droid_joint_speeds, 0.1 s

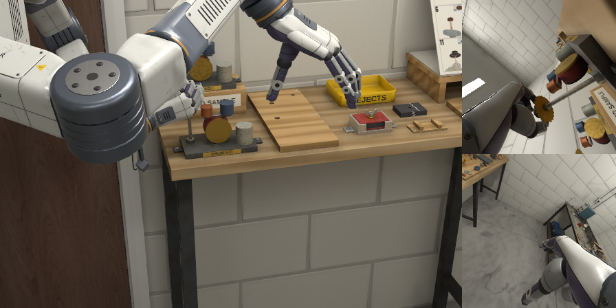R joints 82 25 -69 95 -130 92 -118, 622 -64 342, 0 0 -100, 100 0 0, 96, tips 15 -12 123, 21 106 124, 4 106 125, -13 107 122, -28 104 102. L joints -8 52 -52 111 101 103 -157, 353 426 150, 17 96 24, -96 21 -17, 17, tips 15 -24 124, 15 -69 126, 6 -44 74, -10 -40 66, -21 -39 60. Torso joints 859. Base. Camera 604 -1065 757, -9 88 -46, 100 10 -2

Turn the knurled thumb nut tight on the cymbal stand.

[-0.01, 0.00, -0.01, -0.01, -0.01, -0.01, 0.00, 0.00, 0.000, 0.000, 0.000, 0.000, 0.000, 0.000, 0.000, 0.000, 0.000, 0.000, 0.000, 0.000, 0.000, 0.000, 0.000, -0.12, -0.05, 0.17, 0.00, -0.06, -0.10, -0.01, 0.88, 0.001, -0.023, 0.000, 0.000, 0.036, 0.001, 0.000, 0.000, 0.000, 0.000, 0.000, 0.000, 0.000, 0.000, 0.000, 0.007, 0.000, 0.000, 0.00]
